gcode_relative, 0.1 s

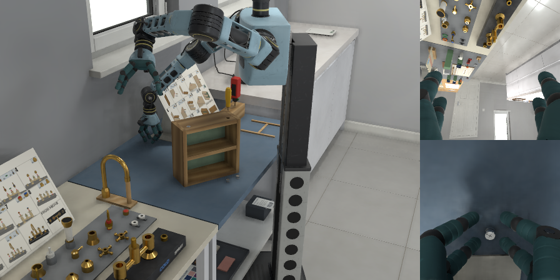R 516 -302 851, 0 0 -100, 88 -48 0, 24, tips 19 -20 131, 19 20 131, -19 20 131, -19 -20 131. L 474 326 1326, 7 70 -71, -100 9 0, 112, tips 19 66 131, 19 -66 131, -19 -66 131, -19 65 132. Base. Camera 276 1850 1869, -2 -90 -43, -100 2 0

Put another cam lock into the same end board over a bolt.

T1 G91 G1 X-0.1 Y0.2 Z-2.7
T2 G91 G1 X0.0 Y0.0 Z0.0 A0.0 B0.0 C0.0 S111.3
